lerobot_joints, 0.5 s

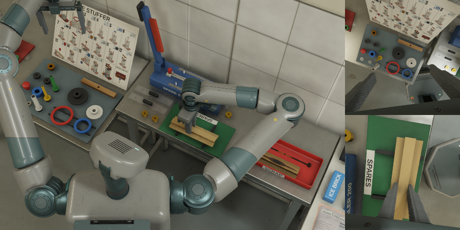R joints 97 52 -91 132 -84 90 19, 450 -231 866, 0 0 -100, -87 49 0, 22. L joints 135 20 -125 56 -47 101 -153, 681 230 1192, 0 0 -100, 0 -100 0, 128. Torso joints 571. Base. Camera -488 -181 2447, 53 1 -85, 0 -100 -2
{"right_j1.pos": 96.9, "right_j2.pos": 52.0, "right_j3.pos": -91.1, "right_j4.pos": 132.3, "right_j5.pos": -84.0, "right_j6.pos": 90.4, "right_j7.pos": 19.4, "right_grip.pos": 17, "left_j1.pos": 134.9, "left_j2.pos": 19.6, "left_j3.pos": -125.0, "left_j4.pos": 55.6, "left_j5.pos": -47.1, "left_j6.pos": 101.5, "left_j7.pos": -152.8, "left_grip.pos": 100, "t1.pos": 571.3, "forward.pos": 0.0, "left.pos": 0.0, "turn_left.pos": 0.0}

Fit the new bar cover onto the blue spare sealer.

{"right_j1.pos": 101.2, "right_j2.pos": 45.5, "right_j3.pos": -88.5, "right_j4.pos": 110.5, "right_j5.pos": -79.7, "right_j6.pos": 96.1, "right_j7.pos": 5.2, "right_grip.pos": 14, "left_j1.pos": 134.9, "left_j2.pos": 19.6, "left_j3.pos": -125.0, "left_j4.pos": 55.5, "left_j5.pos": -47.1, "left_j6.pos": 101.5, "left_j7.pos": -152.8, "left_grip.pos": 100, "t1.pos": 570.9, "forward.pos": -0.1, "left.pos": 0.0, "turn_left.pos": 0.0}
